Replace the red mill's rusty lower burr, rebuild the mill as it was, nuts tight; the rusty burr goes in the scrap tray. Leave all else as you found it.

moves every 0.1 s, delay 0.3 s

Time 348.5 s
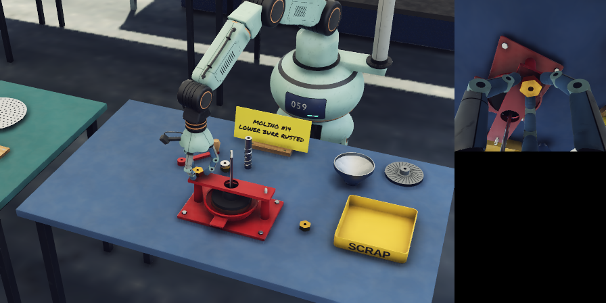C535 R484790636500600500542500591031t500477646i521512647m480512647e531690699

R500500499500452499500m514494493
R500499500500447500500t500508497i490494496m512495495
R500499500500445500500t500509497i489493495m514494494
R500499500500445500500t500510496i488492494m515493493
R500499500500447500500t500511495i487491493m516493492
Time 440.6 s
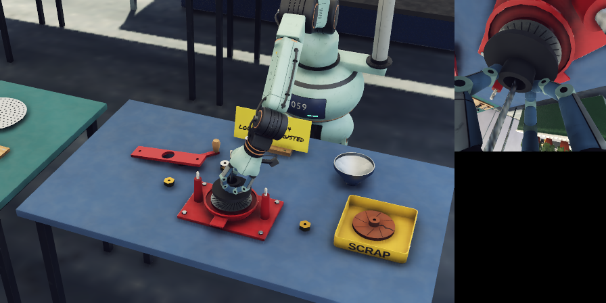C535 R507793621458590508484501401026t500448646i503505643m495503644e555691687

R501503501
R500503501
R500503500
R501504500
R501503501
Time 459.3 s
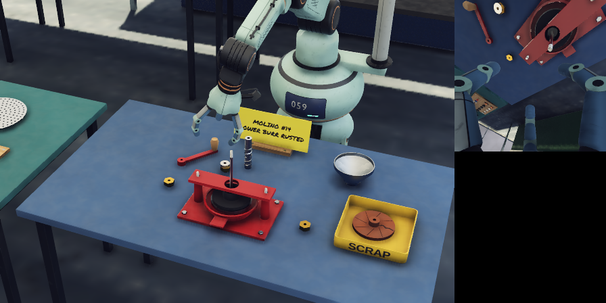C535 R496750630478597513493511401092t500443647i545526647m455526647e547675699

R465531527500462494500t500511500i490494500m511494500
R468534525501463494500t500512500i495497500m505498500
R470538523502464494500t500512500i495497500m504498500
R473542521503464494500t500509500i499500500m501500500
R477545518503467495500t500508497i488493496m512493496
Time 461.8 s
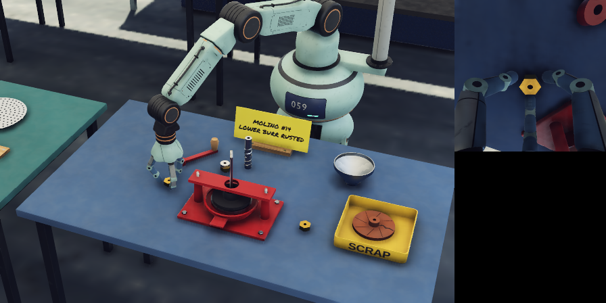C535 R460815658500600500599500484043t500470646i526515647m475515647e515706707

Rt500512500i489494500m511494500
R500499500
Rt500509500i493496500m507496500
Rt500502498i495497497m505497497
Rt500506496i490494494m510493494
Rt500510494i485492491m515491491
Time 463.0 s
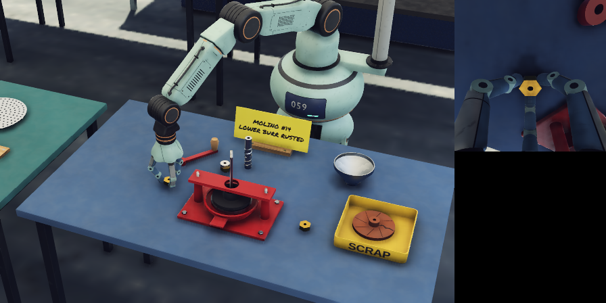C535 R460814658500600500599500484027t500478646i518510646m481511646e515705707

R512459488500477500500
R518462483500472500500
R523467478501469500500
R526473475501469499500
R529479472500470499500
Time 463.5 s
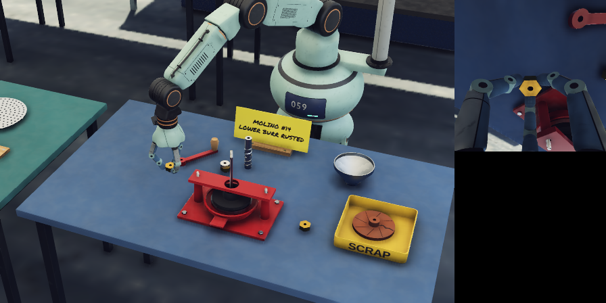C535 R463797655500600500600500507027t500478646i518510646m481510646e519694708

R530485471500474500500
R526492475500480500500
R517500484500488499500
R508504492500495499500
hold
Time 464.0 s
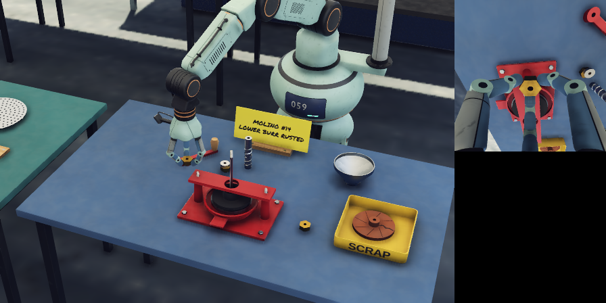C535 R478784642500600500581500558027t500478646i518510646m481510646e528687703

R500501500499500500500
hold
hold
R501502500
R502503499
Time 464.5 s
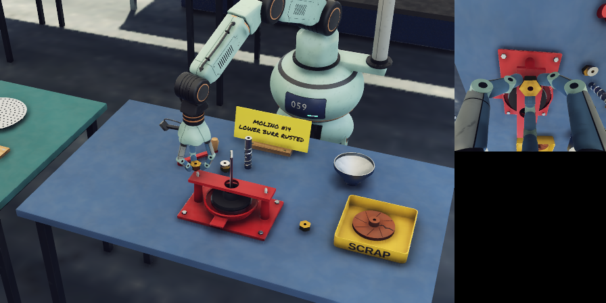C535 R482784637500600500574500567027t500478646i518510646m481510646e531688701

R503504499
R503504499
R504505499
R503504499
R501503500
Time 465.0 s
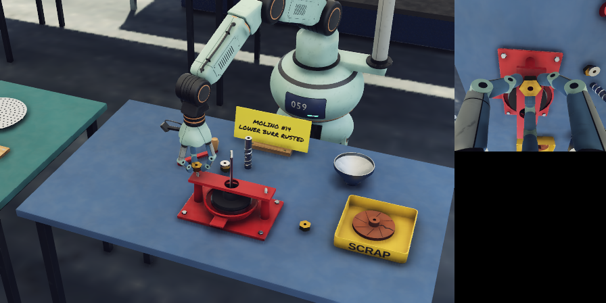C535 R483785637500600500574500567027t500478646i518510646m481510646e531688700

R499503500
R499505500
R499505500
hold
hold
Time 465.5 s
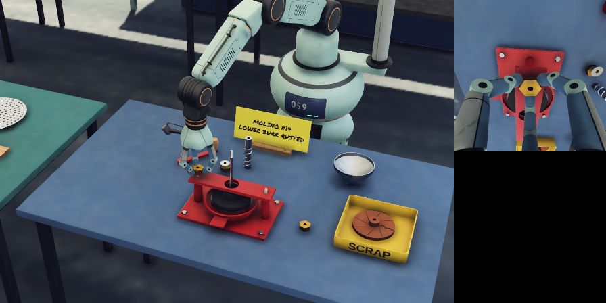C535 R484788636500600500574500567027t500478646i518510646m481510646e531689700

R500502500500510500500
R500501500500522500500
R500501500501536500500
R500502500501548500500
R500502500500553501500
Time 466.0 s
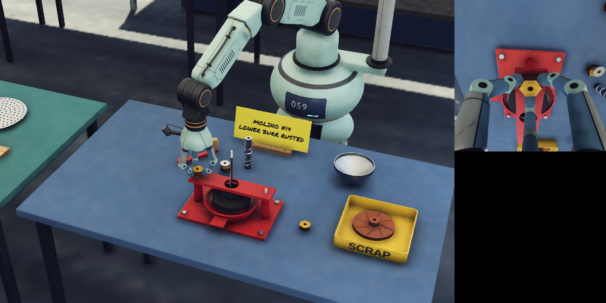C535 R484789636500600500578500563027t500478645i518510646m481511646e531690700

R500501500500555501500
R500501500500556500500
R500502500500554500500
R500501500500555501500m514489492
R500501500500555501500
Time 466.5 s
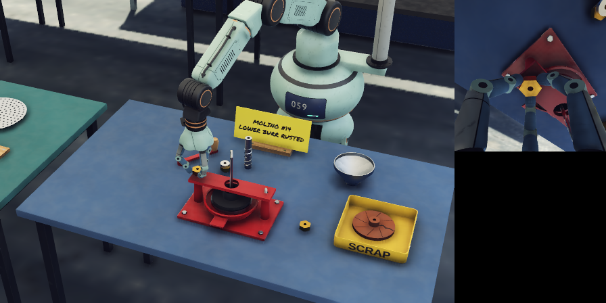C535 R484789637500600500598500482027t500478645i519510646m482511646e531690700

R499502500500555500500
R499501500500554500500
R499501500500554500500
R499501500500556500500
R499501500500555500500
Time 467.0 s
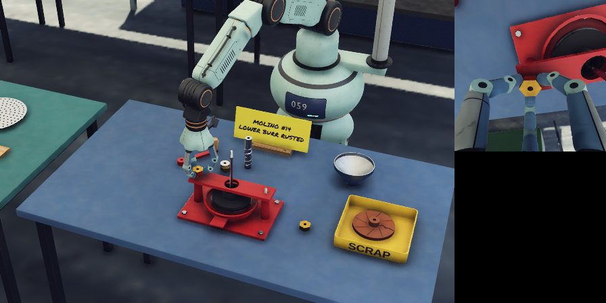C535 R484789637500600500536500407027t500478646i519510646m481510646e531690700

R499501500500556501500
R499501500500554501500
R499501500500555500500
R499502500500555500500
R499501500500555500500
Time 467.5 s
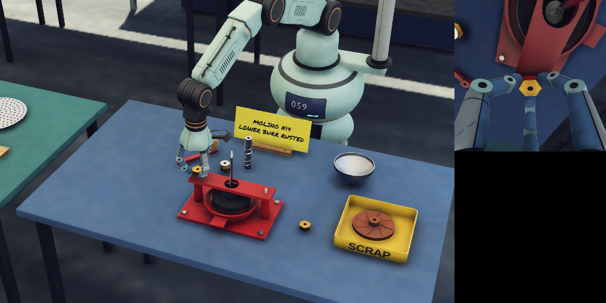C535 R484789636500600500439500421027t500478646i519509646m482510646e531690700

R499501500500554500500
R499502500500555501500
R500501500501555501500
R500501500500554500500t500512495i485495493
R500501500500555500500
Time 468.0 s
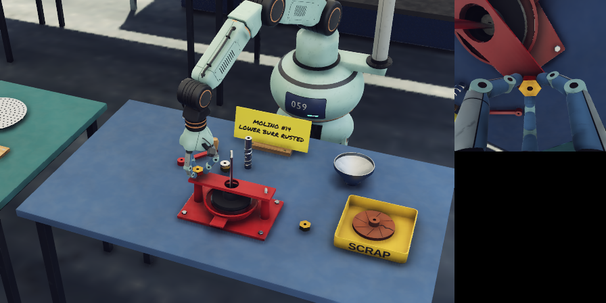C535 R484789636500600500401500511027t500478646i519509646m481510646e531690700

R500501501500555500500
R500501500500556501500
R500501500500554501500
R500501500500554500500
R500501500500551500500
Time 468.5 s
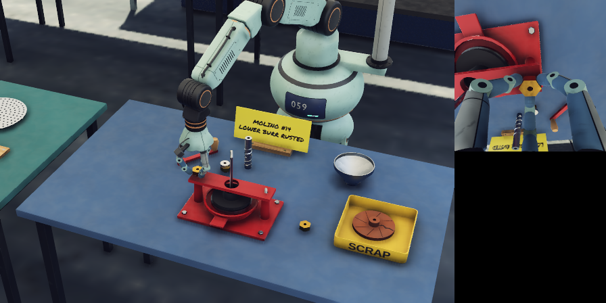C535 R484789636500600500458500591027t500478646i518509646m481510646e531690700

R500501500500532500500
R500501500500512500500
hold
hold
R500501500500497500500t500509496i489496495m511492494
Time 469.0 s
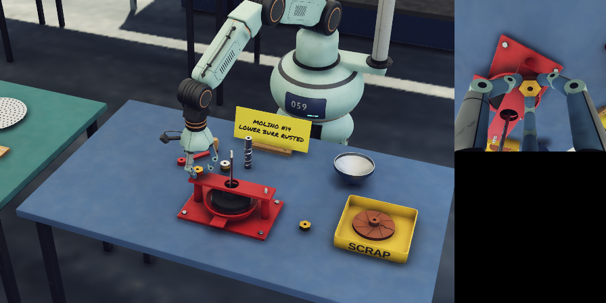C535 R484789637500600500544500590027t500478646i518510646m481510646e531690700

R500501500500494500500t500503499i496498499m504497499
R500501500500485500500t500499500i501500500m499501500
R500501500500474500500t500497500i503501500m498502500
R500501500500461500500t500495500i505502500m496503500
R500500500500451500500t500493500i507504500m495505500
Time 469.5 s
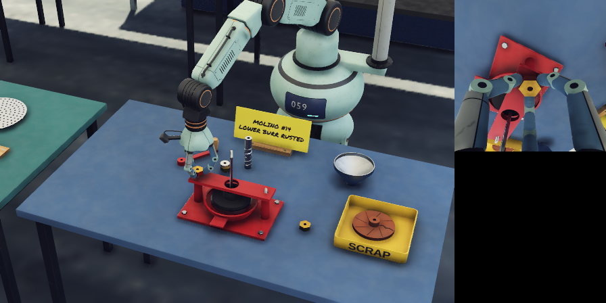C535 R484789637500600500543500591028t500478646i518510646m480510646e531690700

R500499500500447500500t500496501m495505500
R500500500500446500500m497503500
R500500499500446499500m499501500
R500500499500447499500
R500500500500446500500
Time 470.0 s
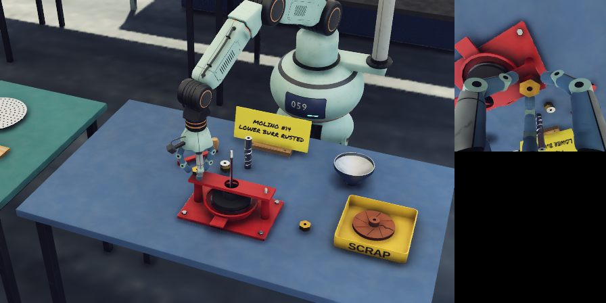C535 R484789637500600500471500596042t500470646i525514646m475514646e531690700

R500500501500446500500
R500500500500446500500
R500500500500447500500t500499500
R500500500500447499500
R500500500500447499500
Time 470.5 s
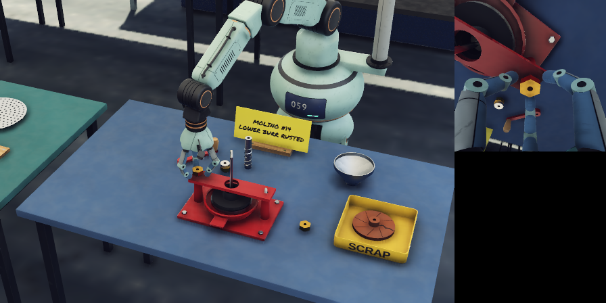C535 R484789637500600500403500524044t500471647i526515646m474515646e531690700

R500500500500446500500
R500500500500446500500
R500500500500447500500
R500500500500446500500
R500500500500446500500
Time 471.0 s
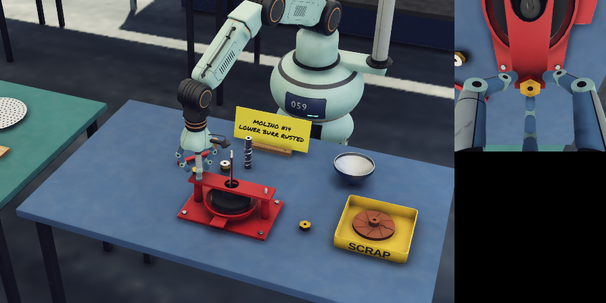C535 R484789637500600500428500431045t500470647i526515646m474515646e531690700

R500500500501446500500
R500500500501446500500
R500500500500445499500
R500500500500447499500
R500500500500446500500
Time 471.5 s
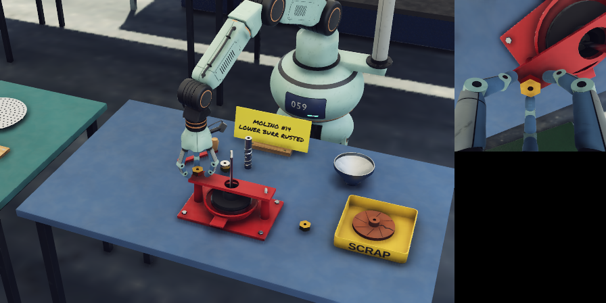C535 R484789637500600500519500402045t500470647i526515646m474515646e531690700

R500500500500446500500
R500500500500445500500
R500500500500446500500
R500500500500446500500
R500500500500446499500
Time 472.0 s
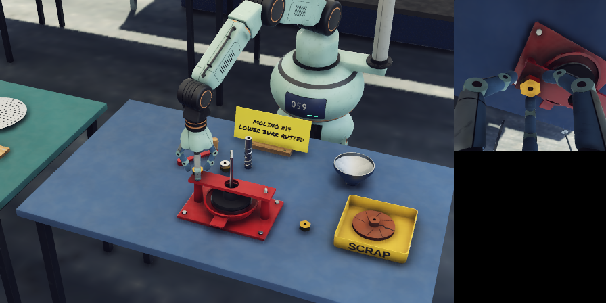C535 R484789636500600500594500465045t500470647i526515646m474515646e531690700

R500500500500449499500
R500500500500470500500
R500500500500489500500
R500500500500498500500
hold
